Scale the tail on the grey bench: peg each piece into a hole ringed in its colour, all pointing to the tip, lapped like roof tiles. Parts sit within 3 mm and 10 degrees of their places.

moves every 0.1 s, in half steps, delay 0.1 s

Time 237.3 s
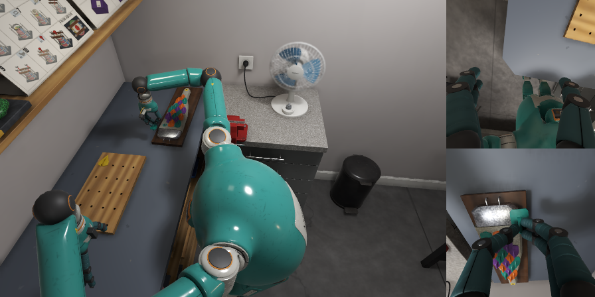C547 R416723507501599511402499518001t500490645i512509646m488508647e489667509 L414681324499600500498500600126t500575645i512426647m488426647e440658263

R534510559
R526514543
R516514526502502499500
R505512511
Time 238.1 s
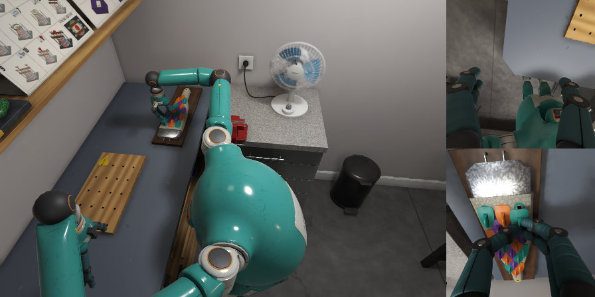C547 R424727522501599512402499519001t500490645i512509646m488508647e498669510 L414681324499600500498500600126t500575645i512426647m488426647e440658263

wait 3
R500506500498500501500
R499514498
R500520500
R500520500500498503500
R502518499
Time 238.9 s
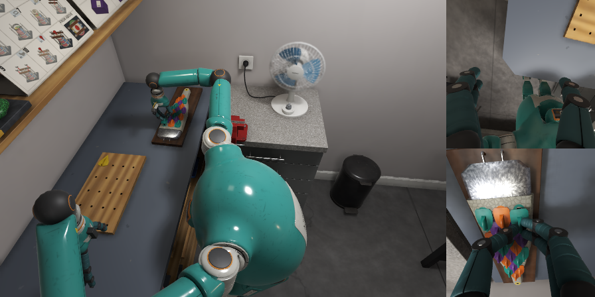C547 R424730522501599511402499519001t500490645i512509646m488508647e498669510 L414681324499600500498500600126t500575645i512426647m488426647e440658263

R502514499500500500500
R500512500
R500508500
R500504500
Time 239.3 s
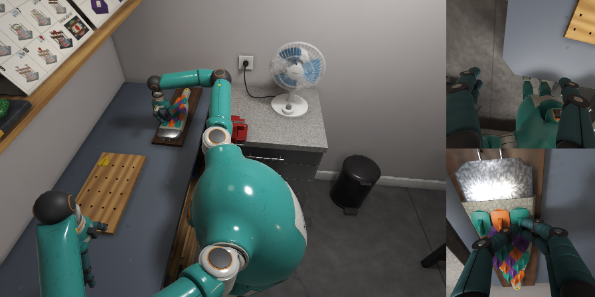C547 R424733522500599511402498519001t500490645i512509646m488508647e498669510 L414681324499600500498500600126t500575645i512426647m488426647e440658263

hold
hold
R500502500t500503499i500498499m500498499
R500500500t500501500i500499500m500499500
Rt500498500i500502500m500502500
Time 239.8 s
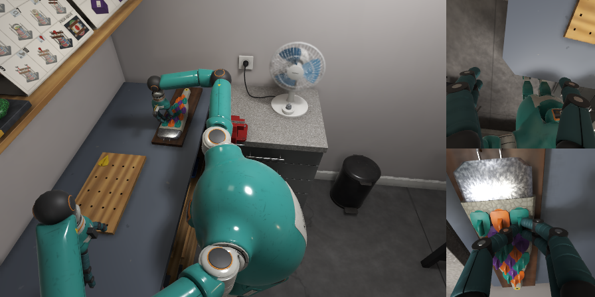C547 R424733522500599511402498519001t500490645i512509647m488508647e498669510 L414681324499600500498500600126t500575645i512426647m488426647e440658263

Rt500497500i500503500m500503500
Rt500496500i500504500m500504500
Rt500495500i500504500m500505500
hold
Ri500502500
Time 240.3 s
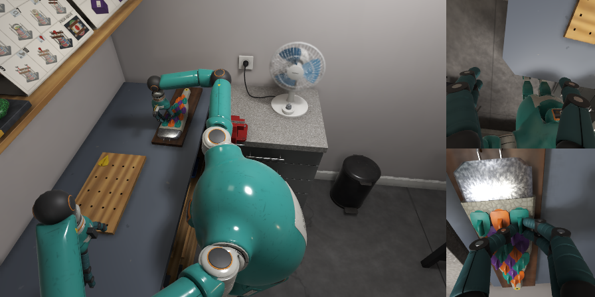C547 R424733522500599511402498519011t500485645i512513647m488513647e498669510 L414681324499600500498500600126t500575645i512426647m488426647e440658263

R500498500
R500490500
R500480500
R500466500
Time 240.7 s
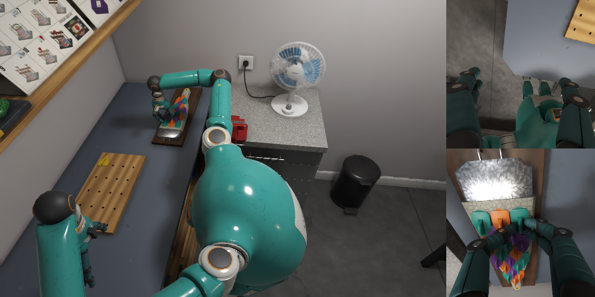C547 R424732522500599511402498519014t500483645i512514647m488515647e498669510 L414681324499600500498500600126t500575645i512426647m488426647e440658263

R502452499e501506502
R505436497
R509426496
R519426492
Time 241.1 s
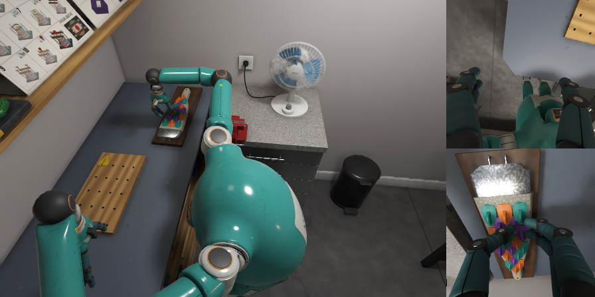C547 R425719521500599511402498519014t500483645i512515647m488515647e500669510 L414681324499600500498500600126t500575645i512426647m488426647e440658263

R525432490
R525444490
R522458489
R516474491
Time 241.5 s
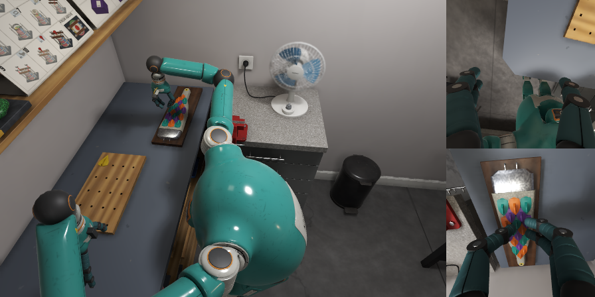C547 R430706519500599511402498518014t500483645i512515647m488515647e502669509 L414681324499600500498500600126t500575645i512426647m488426647e440658263

R509486496
R504494499
hold
R500500500
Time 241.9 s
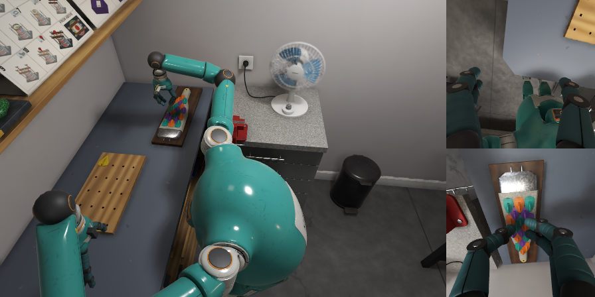C547 R432703518500599511402498518014t500483645i512515647m488515647e503669509 L414681324499600500498500600126t500575645i512426647m488426647e440658263

hold
Ri500502500m500501500
Rt500489504i500512503m500512503
Rt500471506i500531505m500532505
Rt500454502i500544502m500547502
Rt500454496i500542498m500546497
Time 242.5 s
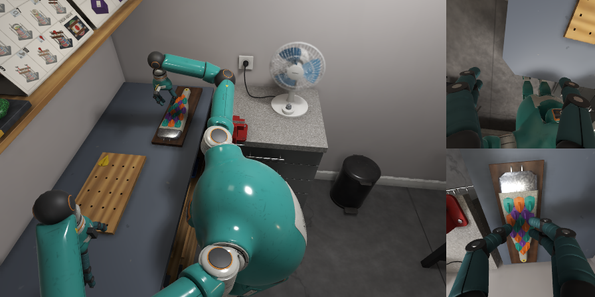C547 R432703518500599511402498518053t500464651i512535651m488535652e503669509 L414681324499600500498500600126t500575645i512426647m488426647e440658263

Rt500468494i500532495
Rt500485496m500515496
Rt500495498
Ri500502499m500502499
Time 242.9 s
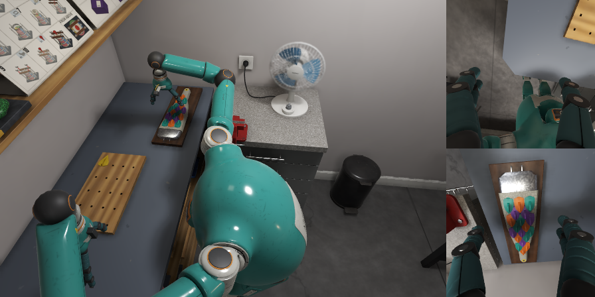C547 R432703518500599511402498518126t500426646i512572648m488572648e503669509 L414681324499600500498500600126t500575645i512426647m488426647e440658263

R496500498t500505499i500495499m500495499
R489502491t500512500i500488500m500488500
R477506482t500512500i500489500
R465510471t500510500i500489500m500490500
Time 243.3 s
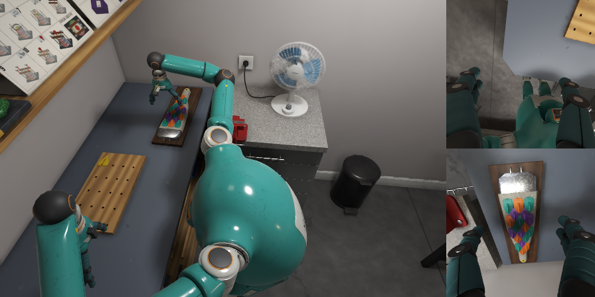C547 R431703518500599511402498519118t500431646i512567647m488567647e502669509 L414681324499600500498500600126t500575645i512426647m488426647e440658263

R452512463t500507499i500490499m500490499
R439516452500500503500t500505499i500490499m500490499
R429518445t500505500i500489500m500490500
R424520441498498501500t500506500i500488496m500488497
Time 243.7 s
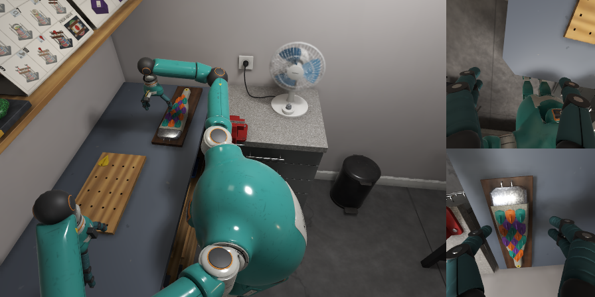C547 R419706508499599511402497519092t500443645i512552646m488553647e489666509 L414681324499600500498500600126t500575645i512426647m488426647e440658263

R423520439t500508500i500487492m500488493
R422520438500498503500t500509500i500487486m500487488
R422518438t500509498i500488488m500488487
R423520439t500508494i500489492m500489491
